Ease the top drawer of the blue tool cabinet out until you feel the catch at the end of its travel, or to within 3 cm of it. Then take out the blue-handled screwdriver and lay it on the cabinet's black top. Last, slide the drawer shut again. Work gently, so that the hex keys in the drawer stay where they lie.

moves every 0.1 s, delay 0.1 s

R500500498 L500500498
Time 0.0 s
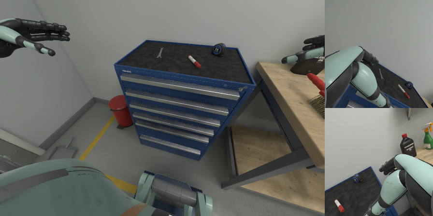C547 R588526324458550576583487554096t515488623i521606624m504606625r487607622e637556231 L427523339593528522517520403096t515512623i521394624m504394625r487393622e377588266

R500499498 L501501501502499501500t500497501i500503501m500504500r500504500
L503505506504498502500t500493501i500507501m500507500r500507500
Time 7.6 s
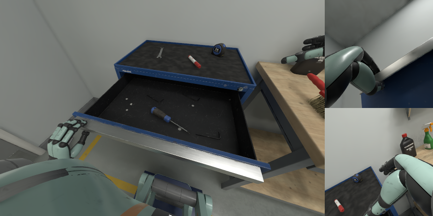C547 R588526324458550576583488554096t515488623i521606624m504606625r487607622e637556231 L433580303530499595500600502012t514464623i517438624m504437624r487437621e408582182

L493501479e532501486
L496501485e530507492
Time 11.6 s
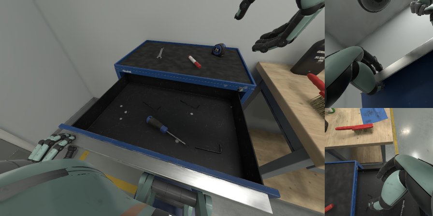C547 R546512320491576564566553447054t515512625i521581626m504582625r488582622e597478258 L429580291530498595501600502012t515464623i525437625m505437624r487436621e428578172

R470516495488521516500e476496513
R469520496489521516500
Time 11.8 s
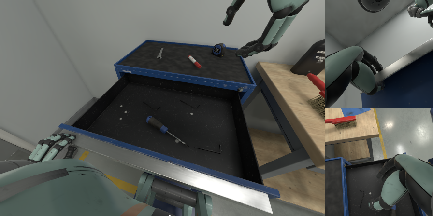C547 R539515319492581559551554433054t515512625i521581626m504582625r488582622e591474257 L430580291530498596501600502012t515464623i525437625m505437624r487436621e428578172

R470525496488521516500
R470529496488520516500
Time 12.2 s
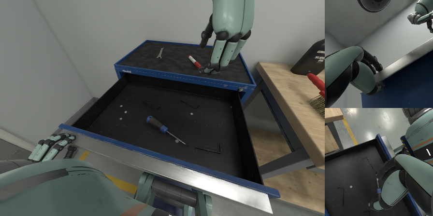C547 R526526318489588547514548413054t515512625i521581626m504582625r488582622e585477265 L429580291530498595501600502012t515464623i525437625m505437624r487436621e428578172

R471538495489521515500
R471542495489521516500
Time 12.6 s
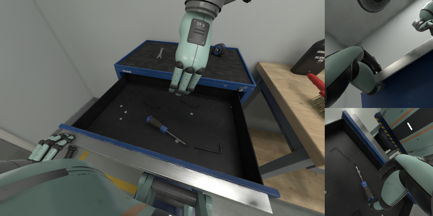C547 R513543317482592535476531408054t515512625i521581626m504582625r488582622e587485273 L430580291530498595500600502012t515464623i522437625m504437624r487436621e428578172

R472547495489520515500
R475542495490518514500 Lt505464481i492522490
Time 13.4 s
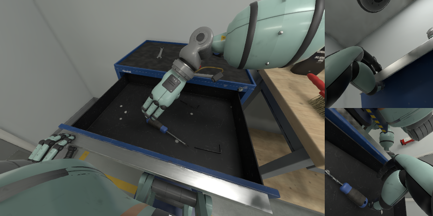C547 R497568315468591525439500421054t515512625i521581626m504582625r488582622e592504283 L430580291530498595500600502012t515464623i523437625m504437624r487437621e428578172

hold
hold
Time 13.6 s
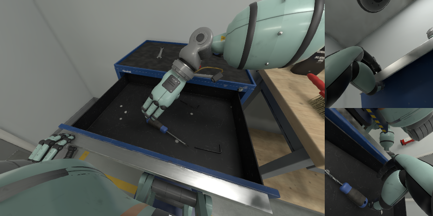C547 R497569315468591525439500421054t515512625i521581626m504582625r488582622e592504283 L430580291530498595500600502012t515464623i520437625m504437624r487437621e428578172

Li502526488
hold
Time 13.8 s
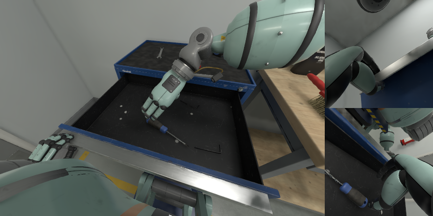C547 R497568315468591525439500421054t515512625i521581626m504582625r488582622e592504283 L430580291530498595500600502012t514464623i517437624m504437624r487437621e428578172

R499498497
hold
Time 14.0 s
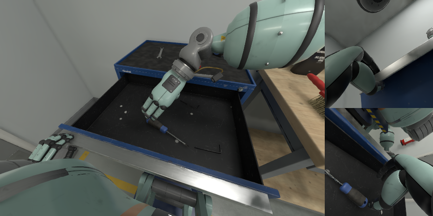C547 R497568315468591525439500421054t515512625i521581626m504582625r488582622e592504283 L430580291530498595500600502012t514464623i517437624m504437624r487437621e428578172

hold
hold
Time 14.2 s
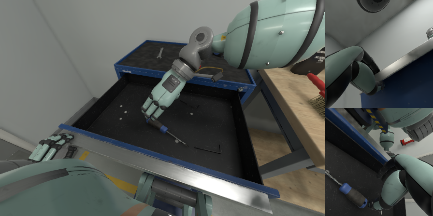C547 R497568315468591525439500421054t515512625i521581626m504582625r488582622e592504283 L430580291530498595500600502012t514464623i517438624m504437624r487437621e428578172

R499505499
R499513500
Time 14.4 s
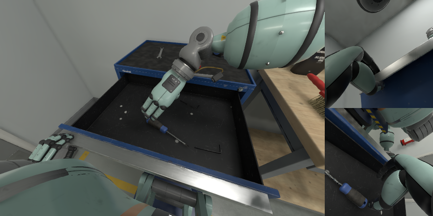C547 R497568315468591525439500421054t515512625i521581626m504582625r488582622e592504283 L430580291530498595500600502012t514464623i517438624m504437624r487437621e428578172

R497524502500501500500
R496534503500502500500
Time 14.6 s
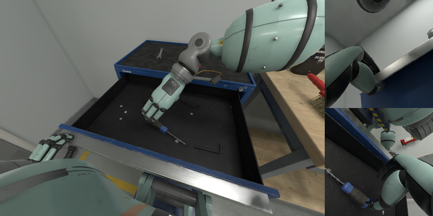C547 R497572315468591525439500421054t515512625i521581626m504582625r488582622e592506283 L430580291530498595500600502012t514464623i517438624m504437624r487437621e428578172

R496538503 Lt506465482i503527488m500513495
R497537503500501500500
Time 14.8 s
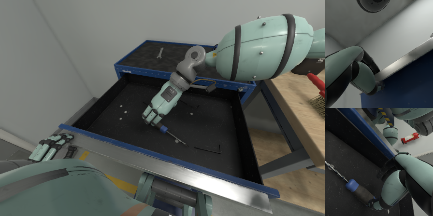C547 R496580316468591525438500422054t515512625i521581626m504582625r488582622e591509285 L430580291530498595500600502012t514464623i517438624m504437624r488437621e428578172

R497531503
R497525501
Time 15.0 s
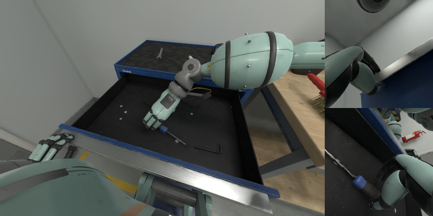C547 R496588317469592525437500422054t515512625i521581626m504582625r488582622e590514288 L430580291530498595500600502012t515464623i519438625m503437624r488437621e428578172

R498515499
R499508499
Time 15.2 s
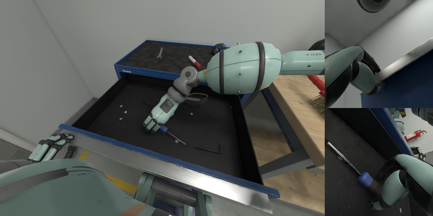C547 R495593318469592525437500422054t515512625i521581626m504582625r488582622e589517289 L430580291530498595500600502012t515464623i519438625m503437624r488437621e428578172

R499503499
hold
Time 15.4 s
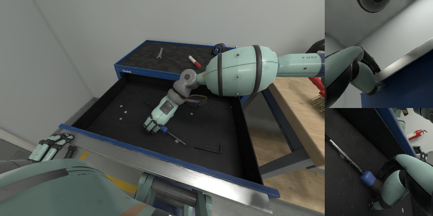C547 R495595318469592525437500422054t515512625i521581625m504582625r488582622e588518290 L430580291530498595500600502012t515464623i519438625m503437624r488437621e428578172

hold
Rt500503500i500497500m500496500r500496500
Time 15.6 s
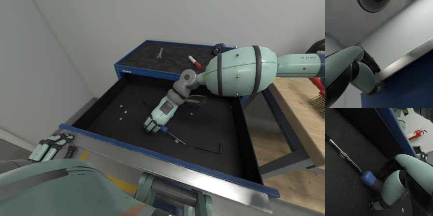C547 R495595318469592525437500422054t515512625i521581625m504582625r488582622e588519290 L430580291530498595500600502012t515464623i519438625m503437624r488437621e428578172

Rt500506500i500493500m500493500r500493500
Rt500510500i500490500m500490500r500490500
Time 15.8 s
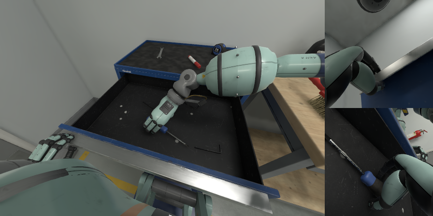C547 R495595318469592525437500422052t515514625i521581625m504580625r488580622e588519290 L430580291530498595500600502012t515464623i519438625m503437624r488437621e428578172

Rt500511500i500488500m500489500r500489500
Rt500511500i500488500m500489500r500489500 Lt505465482i501526488m501512495
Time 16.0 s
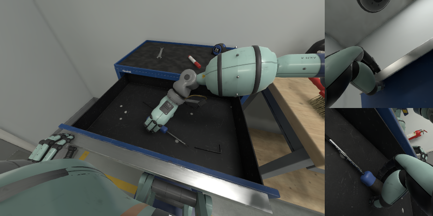C547 R495595318469592525437500422039t515519625i521574626m504573625r488573622e588519290 L430580291530498595500600502012t515464623i519438625m503437624r488437621e428578172

Rt500510500i500488500m500489500r500489500
Rt500499500i500494500m500499500r500495500
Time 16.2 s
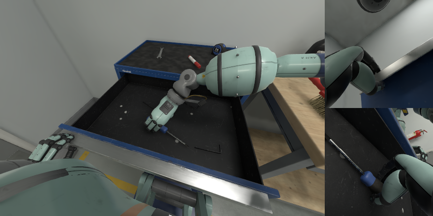C547 R495594318469592525437500422029t515524625i521568626m504568626r488566622e588519290 L430580291530498595500600502012t514464623i518437625m503437624r488437621e428578172

Rt500509497i500495498m500497498r500498499
Rt502528490i500487495m500494496r500496499 Li502527488
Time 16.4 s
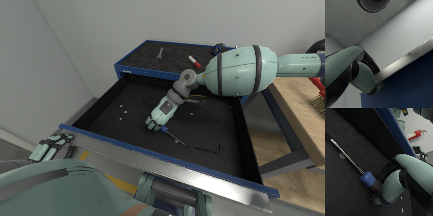C547 R495594318468592525437500422029t516523625i521566626m504567626r487564622e588519290 L430580291530498595500600502012t514464623i517437624m503437624r488437621e428578172

Rt504543481i500478491m501488495r501495498
R499498499t504542481i499477491
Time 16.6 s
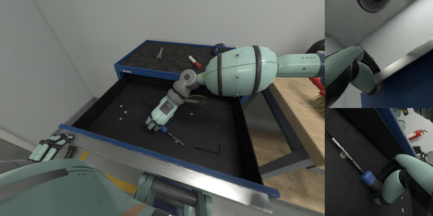C547 R495595318469592525437500422026t517526624i521566625m504566625r487564622e588519290 L430580291530498595500600502012t514464623i520437625m503437624r488437621e428578172

R500494498i499476490m501487495r501494498 Lt504466483i499525489
R500486498t502540482i499476491
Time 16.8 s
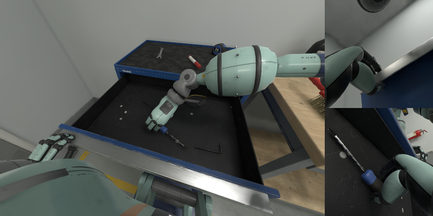C547 R495594318469592525437500422025t518527624i521566625m504566625r488563622e588519290 L430580291530498595500600502012t515464623i522438625m504437624r488437621e428578172

R500477499t500532487i500480493m500490496r500496499
R503468501500502500500t499531488i499482494m500491497 Li502527487
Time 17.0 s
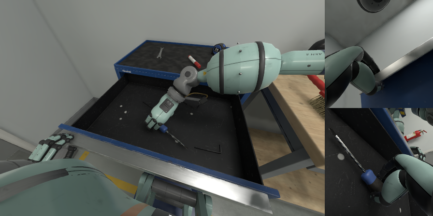C547 R495591318468591525437500422025t518527624i522566625m504566625r488563621e588517289 L430580291530498595500600502012t514464623i517438624m503437624r488437621e428578172

R507462505500503500500t500535485i498480492m500489496
R514458511501504500500t500539482i499477491r501495498
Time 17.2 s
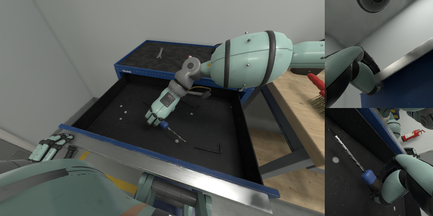C547 R496584319469591526436500423025t518526624i521566625m504566625r487563622e589514288 L430580291530498595500600502012t514464623i520438625m503437624r488437621e428578172

R522457518500506500500t501542479i499475490m501487495r501494498 Li498525489r500507497
R528458523500508500500
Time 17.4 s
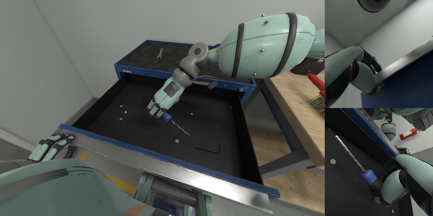C547 R500575322470591527433500426025t518527624i521566625m504566625r488563621e592510285 L430580291530498595500600502012t515464623i523438625m504437624r488437621e428578172

R530459524500509500500 Li497524489
R531463526500510499500
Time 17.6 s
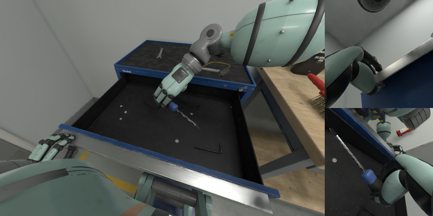C547 R506566328471591529429500430024t518527624i521566625m504566625r488563621e595507282 L429580291530498595500600502012t515464623i524438625m504437624r487437621e428578172

R533470528500513499500
R536479531500517500500
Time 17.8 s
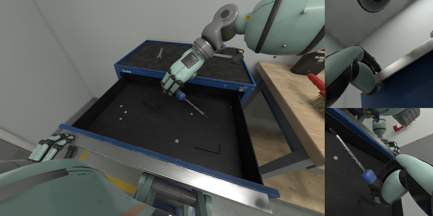C547 R514559334474591531423500436024t518527624i520566625m504566625r488563621e598504279 L430580291530498595500600502012t514464623i521437625m503437624r487437621e428578172

R539487533501521500500 Lt505466483i499525488
R541493534501523499500
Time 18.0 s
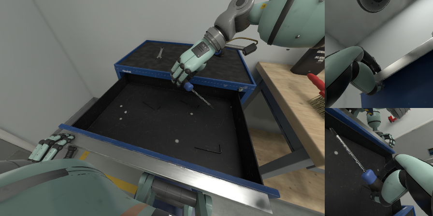C547 R522555341478591534415499447024t518527624i520566625m504566625r488563621e600503276 L430580291530498595500600502012t514464623i521437625m503437624r487437621e428578172

R541496535500524499500t500541480i500474490e504502498
R541497536500525500500e500502501
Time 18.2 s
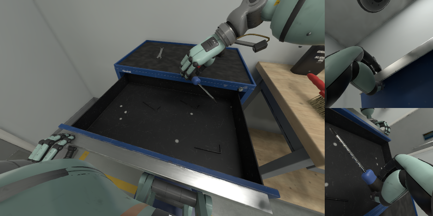C547 R532554348485592537408500462024t518527624i521566625m504566625r488563621e603502274 L430580291530498595500600502012t514464623i522438625m503437624r487437621e428578172

R541497536501525500500
R541497535501524500500
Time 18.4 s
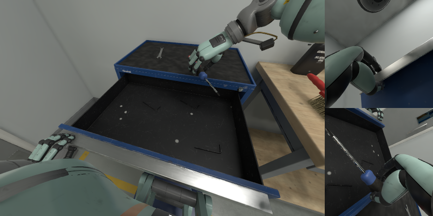C547 R541554357491592539402499480024t517526624i525565625m505566625r488564622e604501272 L430580291530498595500600502012t514464623i522438625m503437624r487437621e428578172

R541496535501524499500i495477490
R541497536501525499500
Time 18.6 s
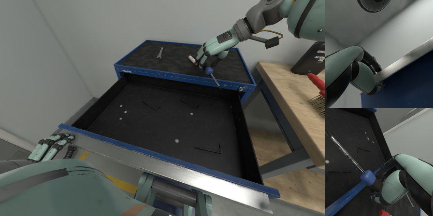C547 R551553365498592540400499497024t517526624i525565625m505566625r488564622e605501272 L430579291530498595500600502012t514464623i522438625m503437624r487437621e428578172

R541497536500525499500
R541497536500525500500
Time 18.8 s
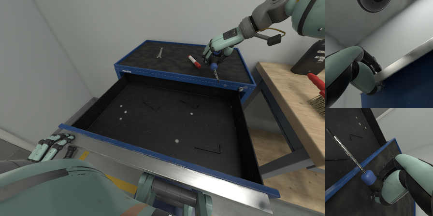C547 R560553373506591540401500516024t517527624i521566625m504566625r488564622e604500272 L430579291530498595500600502012t514464623i522438625m503437624r487437621e428578172

R541497536501525500500
R538499534501523499500
